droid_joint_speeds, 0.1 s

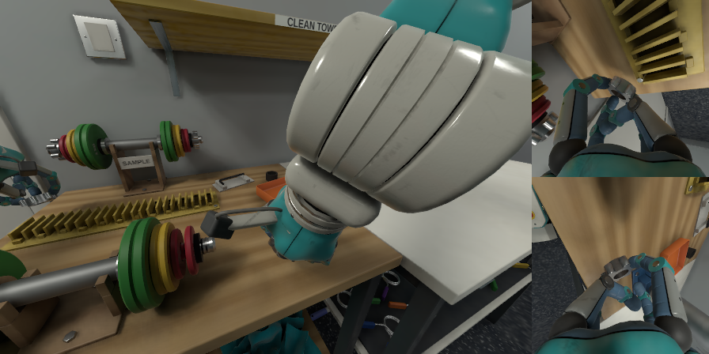R joints 95 32 -106 134 -134 82 -2, 352 -101 62, 52 -2 -85, 59 -72 37, 1, tips 0 24 85, 23 0 123, 0 38 123, -24 0 123. L joints 58 61 -59 84 -115 62 -118, 605 374 65, 44 0 -90, -82 -41 -40, 0, tips 0 -23 84, 27 0 123, 0 -12 124, -20 0 122. Torso joints 426. Base. Head -14 24. Camera 167 -23 253, 89 -22 -40, -25 -97 0

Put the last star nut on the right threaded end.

[-0.29, 0.53, 0.10, 0.14, -0.63, -0.64, 0.08, 0.99, 0.000, 0.000, 0.000, 0.000, 0.000, 0.000, 0.000, 0.000, 0.000, 0.000, 0.000, 0.000, 0.10, 0.02, 0.14, -0.17, 0.71, 0.70, 0.53, 1.00, 0.000, 0.000, 0.000, 0.000, 0.000, 0.000, 0.000, 0.000, 0.000, 0.000, 0.000, 0.000, 0.000, 0.000, 0.000, 0.00, 0.00, 0.00]
